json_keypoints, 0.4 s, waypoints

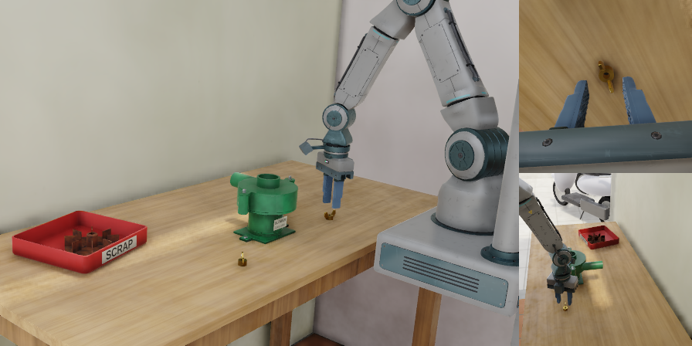R 433 -17 50, 0 0 -100, 90 -43 0, 36. Base. Camera -473 1437 574, 60 -76 -26, -77 -63 6
{"arm": {"points": [433.3, -17.2, 170.3, 407.7, -5.3, 50.3, 458.6, -29.6, 50.3]}, "base": [0.0, 0.0, 0.000]}

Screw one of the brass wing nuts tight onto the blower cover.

{"arm": {"points": [434.6, -16.8, 135.9, 409.1, -4.7, 15.9, 459.8, -29.5, 15.9]}}
